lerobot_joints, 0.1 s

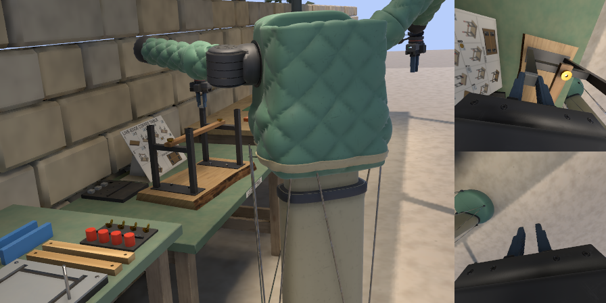R joints 3 132 -35 107 -50 55 136, 505 -770 1222, 0 0 -100, 55 -84 0, 22. L joints 97 27 -111 70 102 -76 -4, 972 170 1075, 0 0 -100, -69 -73 0, 24. Torso joints 800. Base. Camera -1429 601 1491, 94 -22 -27, -24 -97 -6
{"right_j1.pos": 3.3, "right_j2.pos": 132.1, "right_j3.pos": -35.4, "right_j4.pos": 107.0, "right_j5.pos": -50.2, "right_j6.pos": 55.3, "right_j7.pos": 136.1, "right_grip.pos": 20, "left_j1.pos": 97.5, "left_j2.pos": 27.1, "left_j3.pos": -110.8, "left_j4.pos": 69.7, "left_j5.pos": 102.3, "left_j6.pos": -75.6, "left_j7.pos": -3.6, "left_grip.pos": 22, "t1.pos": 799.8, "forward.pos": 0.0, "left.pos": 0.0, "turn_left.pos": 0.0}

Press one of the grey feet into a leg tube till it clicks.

{"right_j1.pos": 3.1, "right_j2.pos": 132.1, "right_j3.pos": -35.2, "right_j4.pos": 106.8, "right_j5.pos": -50.2, "right_j6.pos": 55.4, "right_j7.pos": 136.1, "right_grip.pos": 20, "left_j1.pos": 96.6, "left_j2.pos": 26.9, "left_j3.pos": -110.9, "left_j4.pos": 69.4, "left_j5.pos": 102.0, "left_j6.pos": -75.0, "left_j7.pos": -3.6, "left_grip.pos": 0, "t1.pos": 799.3, "forward.pos": 0.0, "left.pos": 0.0, "turn_left.pos": 0.0}
